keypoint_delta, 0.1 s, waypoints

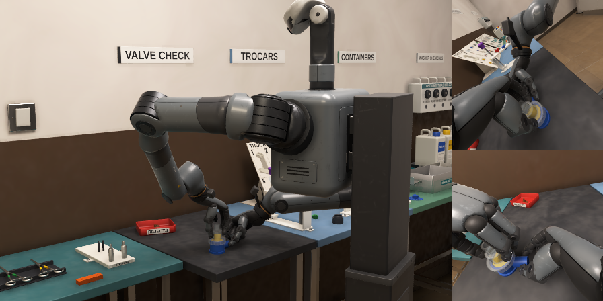R 1 555 1702, -49 69 -53, -57 21 80, 6, tips 17 30 123, 25 61 124, 6 45 63, -14 42 56. L -35 507 1661, 0 100 0, -66 0 -75, 35, tips 16 -21 123, 26 -72 124, 6 -72 124, -13 -41 63. Base. Camera 574, 0 15 99, 100 1 0

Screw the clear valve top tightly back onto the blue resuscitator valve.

R501501499495502507503499497t504518494i499484494m500500501r500499502 L501498501546501485459499520t500499500i500501500m500501500r500500502 B500500500
